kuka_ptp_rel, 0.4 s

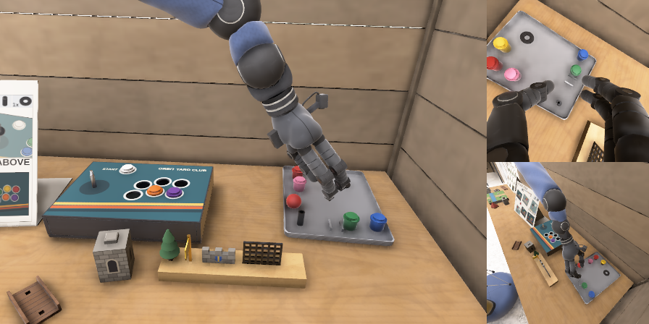R joints 91 29 112 108 37 -10 -23, 156 -971 112, -31 -42 -85, -92 35 16, 49, tips 0 -36 176, 15 34 178, -15 36 179. Torso joints 796. Base. Camera -149 -472 443, 65 -60 -47, -67 -74 3

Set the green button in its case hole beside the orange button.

PTP_REL {A1 -3.08, A2 5.94, A3 2.43, A4 -6.61, A5 -1.31, A6 2.73, A7 2.35}
SET_torso({t1 1.9})
